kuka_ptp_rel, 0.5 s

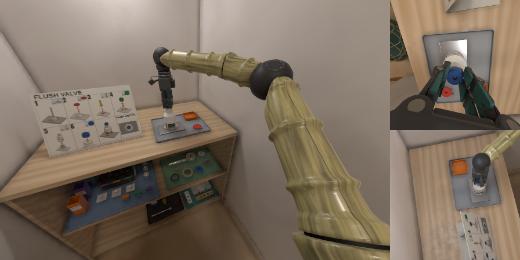R joints 118 9 75 64 119 93 -34, 856 90 172, 1 0 -100, 100 -7 1, 31. Torso joints 402. Base. Camera 139 -7 451, 84 -7 -54, -8 -100 0

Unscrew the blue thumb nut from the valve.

PTP_REL {A1 -3.27, A2 0.55, A3 6.03, A4 -0.17, A5 -5.29, A6 3.34, A7 -53.92}
GRIP(21.2)
